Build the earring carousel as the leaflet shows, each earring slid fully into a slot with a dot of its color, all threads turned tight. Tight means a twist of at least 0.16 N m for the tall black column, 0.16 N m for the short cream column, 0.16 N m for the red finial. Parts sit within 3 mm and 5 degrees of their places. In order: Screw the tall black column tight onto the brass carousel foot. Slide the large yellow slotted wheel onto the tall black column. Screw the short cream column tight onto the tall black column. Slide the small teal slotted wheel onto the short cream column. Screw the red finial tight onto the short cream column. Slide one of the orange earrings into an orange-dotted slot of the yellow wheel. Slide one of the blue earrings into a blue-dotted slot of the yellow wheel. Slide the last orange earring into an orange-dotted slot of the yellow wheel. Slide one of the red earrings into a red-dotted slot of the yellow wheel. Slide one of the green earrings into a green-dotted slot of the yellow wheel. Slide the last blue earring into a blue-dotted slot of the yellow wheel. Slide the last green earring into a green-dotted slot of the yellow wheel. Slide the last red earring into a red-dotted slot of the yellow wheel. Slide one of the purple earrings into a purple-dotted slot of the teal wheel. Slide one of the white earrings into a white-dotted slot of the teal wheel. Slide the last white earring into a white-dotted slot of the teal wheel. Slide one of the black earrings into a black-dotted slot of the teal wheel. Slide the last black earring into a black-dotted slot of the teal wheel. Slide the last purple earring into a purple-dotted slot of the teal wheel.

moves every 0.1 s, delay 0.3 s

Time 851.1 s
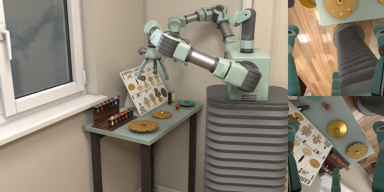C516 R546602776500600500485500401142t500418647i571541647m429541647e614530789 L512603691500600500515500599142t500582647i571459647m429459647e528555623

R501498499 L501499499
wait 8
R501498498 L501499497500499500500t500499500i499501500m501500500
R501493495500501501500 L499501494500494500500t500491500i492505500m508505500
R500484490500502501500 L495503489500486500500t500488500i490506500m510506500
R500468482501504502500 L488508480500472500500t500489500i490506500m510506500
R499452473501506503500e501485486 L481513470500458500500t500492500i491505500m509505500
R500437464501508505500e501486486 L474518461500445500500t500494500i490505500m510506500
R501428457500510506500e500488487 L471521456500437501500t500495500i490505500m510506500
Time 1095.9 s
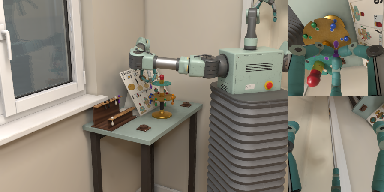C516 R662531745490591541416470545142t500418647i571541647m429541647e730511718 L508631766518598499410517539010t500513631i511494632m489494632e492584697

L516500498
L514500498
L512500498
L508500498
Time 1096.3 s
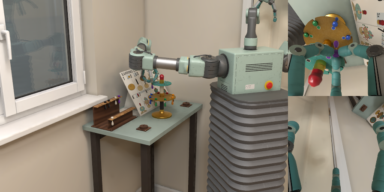C516 R662531745490591541416470545142t500418647i571541647m429541647e730511718 L511631766518598499410517539010t500513631i511494632m489494632e492584697

hold
hold
hold
Lt500497498i494503496m506503496
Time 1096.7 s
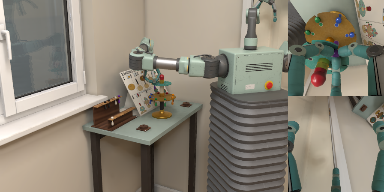C516 R662531745490591541416470545142t500418647i571541647m429541647e730511718 L514632766518598499410517539010t500513631i511494632m489494632e492584698

Lt500499500i498501499m502501499
Lt500501500i501500500m499500500
Lt500502500i502499500m498499500
Lt500503500i503498500m497498500
Lt500504500i504498500m497498500
Lt500507500i506496500m494496500
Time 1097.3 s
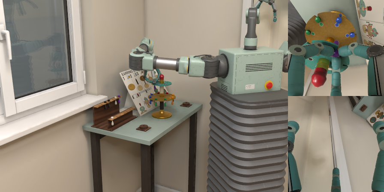C516 R662531745490591541416470545142t500418647i571541647m429541647e730511718 L514632766518598499410517539012t500515632i513493632m488494632e492584698

hold
hold
Lt500501501
L501497499
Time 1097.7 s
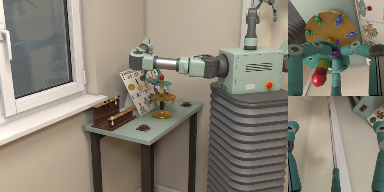C516 R662531745490591541416470545142t500418647i571541647m429541647e730511718 L514632766518598499410517539023t500520632i517491632m484491632e492584698

L499493499i500500501
L495489498
L484488494500500501500
L471491487500501502500
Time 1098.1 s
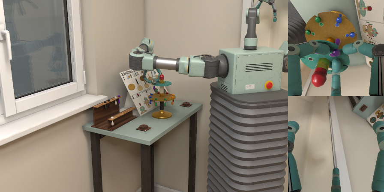C516 R662531745490591541416470545142t500418647i571541647m429541647e730511718 L514632766518598499410517539028t500522633i519489632m481489632e492584698

L457500473500501503500
L448509459501502504500
L443519447501503504500
L442524441501504505500
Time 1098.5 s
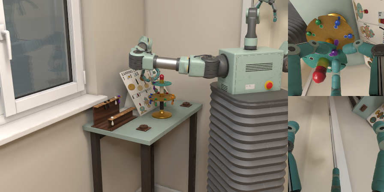C516 R662531745490591541416470545142t500418647i571541647m429541647e730511718 L508629764517599499410516540028t500522633i519489633m481489632e492583694

L443529439501504505500
L445531439500504506500
L446533439500504506500
L447535439500504506500
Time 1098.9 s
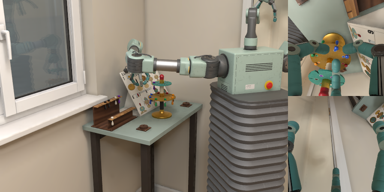C516 R662531744490591541416470545142t500418647i571541647m429541647e730511718 L490635748513599500410512543028t500522633i519489633m481489632e490587677

L447536439500504506500
L448536440500504506500
L452539444500504506500
L459541452500503505500
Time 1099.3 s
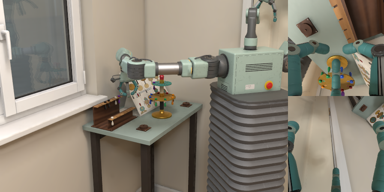C516 R662531745490591541416470545142t500418647i571541647m429541647e730511718 L472646729507600500412506547028t500522633i519489633m481489632e492591662

L472540466e504506489
L484536480e502505496
L494527491e501506501
L499518497
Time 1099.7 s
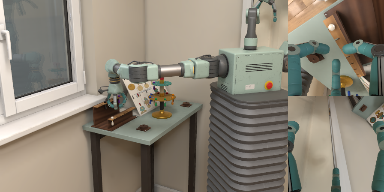C516 R662531744490591541416470545142t500418647i571541647m429541647e730511718 L457659712502600500414502550028t500522633i519489633m481489632e494592654

L501508499501500501500
hold
hold
hold
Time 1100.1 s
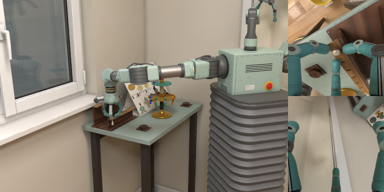C516 R662531745490591541416470545142t500418647i571541647m429541647e730511718 L454668709501600500414501551028t500522633i519489633m481489632e494593654

Li501499500
hold
L501499500t500495500i496502500m504502500
hold
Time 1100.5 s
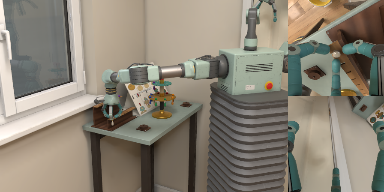C516 R662531745490591541416470545142t500418647i571541647m429541647e730511718 L454668709500600500414500551027t500522633i519489632m481489632e494593653

L502499500
L502499500t500496500i496502500m504502500
Li496502500m504502500
Lt500497500i496502500
Lt500496500i496502500m504502500
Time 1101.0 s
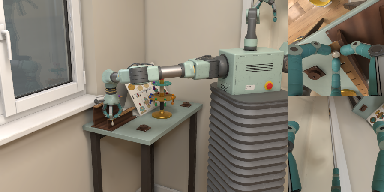C516 R662531745490591541416470545142t500418647i571541647m429541647e730511718 L454668709500600500414500551019t500517632i515491632m484491632e494593654

Li499501500m504502500
Lt500500499i498501499m502501499
Lt500498497i495503496m505503496
Lt500495496i491505494m508505494
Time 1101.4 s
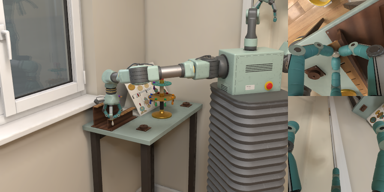C516 R662531745490591541416470545142t500418647i571541647m429541647e730511718 L454668709500600500414500551011t500514633i512493633m488493633e494593654

hold
hold
hold
hold
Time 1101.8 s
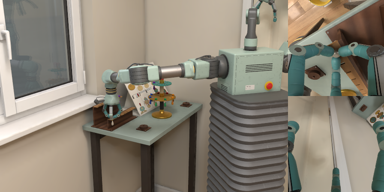C516 R662531745490591541416470545142t500418647i571541647m429541647e730511718 L454669709500600500414500551010t500513631i511494631m489494632e494594654

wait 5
L501496499
L501493499
L504491498
L510492494
L519493493
L529493493499501500500
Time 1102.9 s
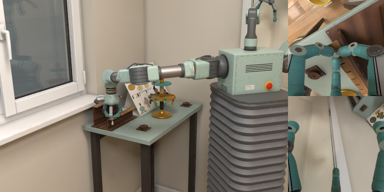C516 R662531745490591541416470545142t500418647i571541647m429541647e730511718 L454668709500600500414500551010t500513632i511494632m489494632e494593653

L536488505499501499500
L540480523498501499500
L540472542497501498500
L538468557497502498500
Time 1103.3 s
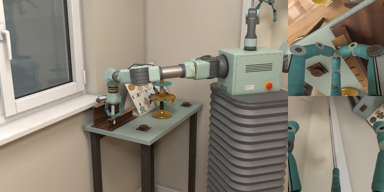C516 R662531745490591541416470545142t500418647i571541647m429541647e730511718 L459666707500600500414500551010t500513632i511494632m489494632e496593648

L536466564496502498500
L535465567497502498500e487492560
Re499497501 L535465568497502497500e489488565
L535464567497502497500
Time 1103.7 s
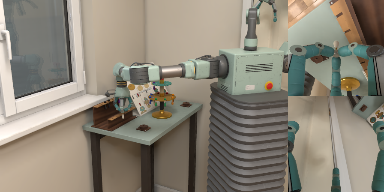C516 R662531745490591541416470545142t500418647i571541647m429541647e730511718 L471658720502600497415503552010t500513632i511494632m489494632e493592658

L535464567497502497500
L535464567496502498500
L536465568496503498500
L538466568497504498500
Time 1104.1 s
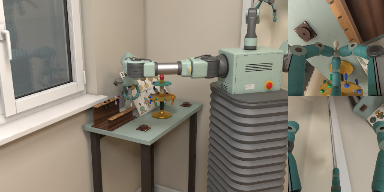C516 R662531745490591541416470545142t500418647i571541647m429541647e730511718 L482648741505600493416507554010t500513632i511494632m489494632e490588678

L542469566497505498500
L547473563498507498500
L552479554498508498500
L554486542498509498500
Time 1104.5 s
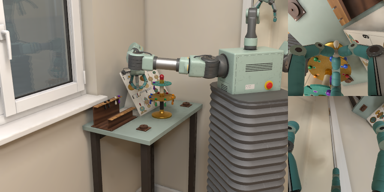C516 R662531745490591541416470545142t500418647i571541647m429541647e730511718 L493637763507599489418512556010t500513632i511494632m489494632e493582702

L549492525498508498500
L539497509499506498500
L525499499
L513499495
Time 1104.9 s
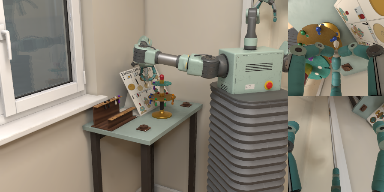C516 R662531745490591541416470545142t500418647i571541647m429541647e730511718 L509631780508599486424515563010t500513632i511494632m489494632e500578720

hold
hold
hold
hold
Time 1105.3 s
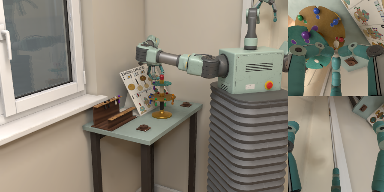C516 R662531745490591541416470545142t500418647i571541647m429541647e730511718 L517631781508598485426517566010t500513632i511494632m489494632e500578721

hold
L504499495
L507499491
L509500487
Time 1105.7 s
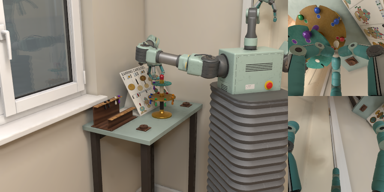C516 R662531745490591541416470545142t500418647i571541647m429541647e730511718 L517631781509598485426517566010t500513632i511494632m489494632e500579720

L509500486
L508501487
L506500489
L504500493
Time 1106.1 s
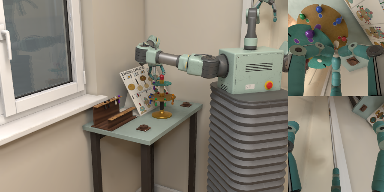C516 R662531745490591541416470545142t500418647i571541647m429541647e730511718 L519631778509598485426517566010t500513632i511494632m489494632e499579718

hold
hold
hold
hold
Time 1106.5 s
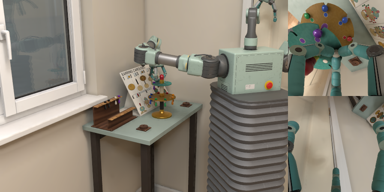C516 R662531745490591541416470545142t500418647i571541647m429541647e730511718 L520632775508598485426516566010t500514632i511494632m489494632e498580716

hold
Lt500498499i496502498m504502498
Lt500499500i499500500m501500500
Lt500502500i501499500m499499500
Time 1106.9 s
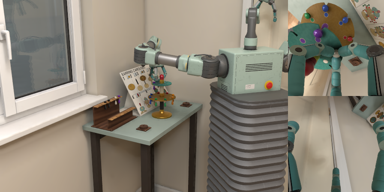C516 R662531745490591541416470545142t500418647i571541647m429541647e730511718 L521632775509598485426517566010t500514632i511494632m489494632e498580716

Lt500503500i502499500m498499500
Lt500504499i504498499m496498499
Lt500507500i507496500m493496500
hold
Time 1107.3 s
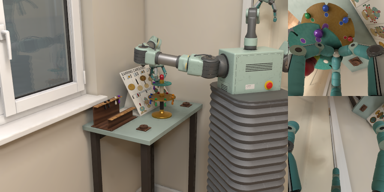C516 R662531745490591541416470545142t500418647i571541647m429541647e730511718 L521632775509598485426517566012t500515632i512493632m488493632e498580716

Lt500504501i505497501
hold
hold
L501496500
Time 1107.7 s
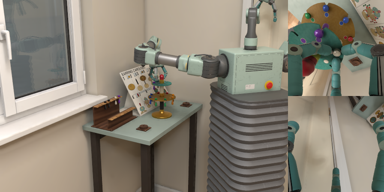C516 R662531745490591541416470545142t500418647i571541647m429541647e730511718 L521632775509598485426517566025t500521632i518490632m482490632e498580716

L500491502
L493488504
L482487507501498501500
L466491503502496502500
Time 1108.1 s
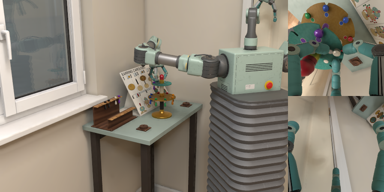C516 R662531745490591541416470545142t500418647i571541647m429541647e730511718 L520631775509598485426517566028t500522632i519489633m481489632e498580716

L449497492503492504500
L435504479504489505500
L427509469505487505500
L423514464506487505500
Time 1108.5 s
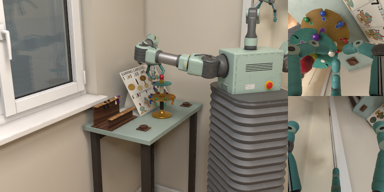C516 R663531745490591541416470545142t500418647i571541647m429541647e730511718 L512628777508599486424515563028t500522632i519489633m481489632e498577715

L422517465506489504500
L422521469506492504500
L422524474505495504500
L426528480505498504500
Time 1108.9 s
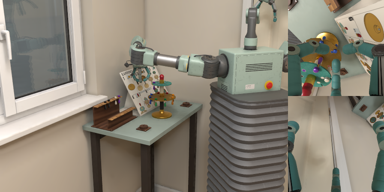C516 R662531744490591541416470545142t500418647i571541647m429541647e730511718 L488632767504600493415507553028t500522632i519489633m481489632e493581702

L433533485504501503500
L448536490
L467536494
L484530497501501502500
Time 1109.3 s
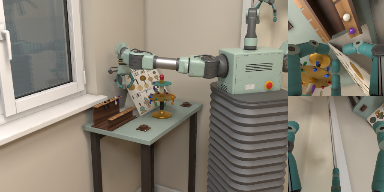C516 R662531745490591541416470545142t500418647i571541647m429541647e730511718 L463641761502600499413502550028t500522632i519489633m481489632e492585697

L496521498
L500512499
hold
hold
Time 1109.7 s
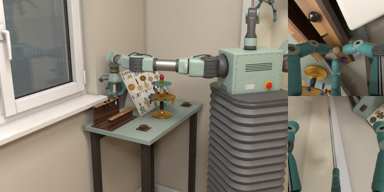C516 R662531745490591541416470545142t500418647i571541647m429541647e731511718 L454652759501600500414501551028t500522632i519489633m481489632e492589700

hold
hold
L502499500t500495500i497502500m503502500
L503500500i496502500m504502500
Lt500495500
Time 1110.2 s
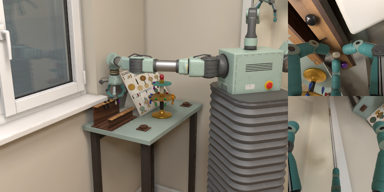C516 R662531745490591541416470545142t500418647i571541647m429541647e730511718 L454654759500600500414500551028t500522632i519489632m481489632e492590700

Lt500496500i496502500m504502500
Li496502501m504502501
Lt500497501
Lt500497501i496502501m504502501
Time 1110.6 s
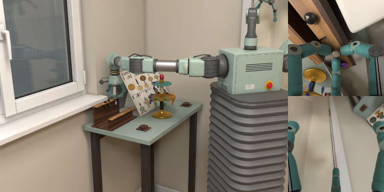C516 R662531745490591541416470545142t500418647i571541647m429541647e730511718 L455654760500600500414500551019t500517632i516491632m484491632e492590700

Lt500496500i496502500m504502500
Lt500501500i499500500m502501500
L501500499t500498498i497502497m503502497
L501496499t500496497i493504495m506504495
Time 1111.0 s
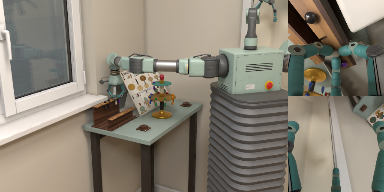C516 R662531745490591541416470545142t500418647i571541647m429541647e730511718 L455654760500600500414500551012t500514633i512493633m488493633e492590700

L502492498t500493495i491505493m508505493
L507491495t500494496i492505494m508504494
L514492492m508504495
L526492489500501500500t500495497
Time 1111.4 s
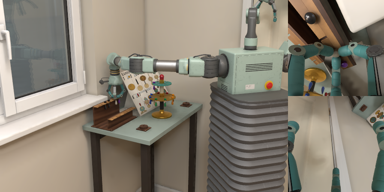C516 R662531745490591541416470545142t500418647i571541647m429541647e730511718 L455653760500600500414500551010t500513632i512493632m489494632e492590700

L538489490500503500500
L551482498499506501500
L560474508498509501500
L564469522497513502500
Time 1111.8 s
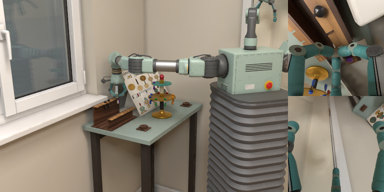C516 R662531745490591541416470545142t500418647i571541647m429541647e731511718 L461651757500600500414500552010t500513632i512493632m489494632e491589693

L564466533497515502500e505482530
L561468543496518501500
L559470548495520501500
L559473549495524500500
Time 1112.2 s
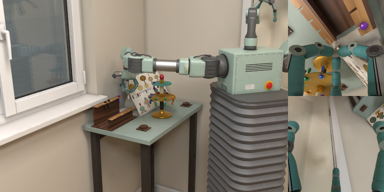C516 R662531744490591541416470545142t500418647i571541647m429541647e730511718 L480643762498600498421499562010t500513632i512493632m489494632e491586693

L561476548494527500500
L566479542494533499500
L570482535493538499500
L575486523493544498500
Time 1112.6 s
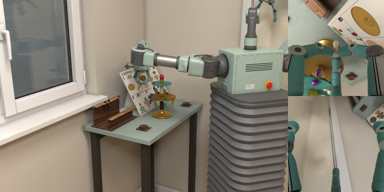C516 R662531745490591541416470545142t500418647i571541647m429541647e730511718 L498634777496600493438503579010t500513632i512493632m489494632e496579711

L576491512493547497500
L568496498493545496500
L555500487494539496500
L535502481496528497500
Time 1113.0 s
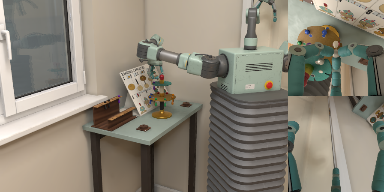C516 R662531745490591541416470545142t500418647i571541647m429541647e730511718 L521630786493599488479510597010t500513632i512493632m489494632e504573726

L518502480498518498500
L507501485499509499500
hold
hold
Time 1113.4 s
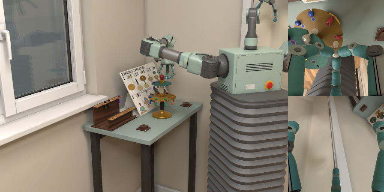C516 R663531745490591541416470545142t500418647i571541647m429541647e730511718 L535630782491599485515516598010t500513632i512493632m489494632e506572729

hold
hold
hold
L498499495
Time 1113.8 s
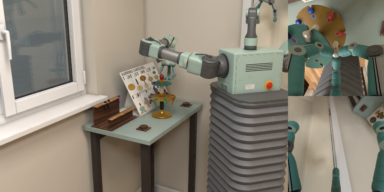C516 R662531745490591541416470545142t500418647i571541647m429541647e730511718 L535631780491598485519516597010t500513632i512493632m489494632e506572728

L496499490
L493500487
L493500486
L493501488
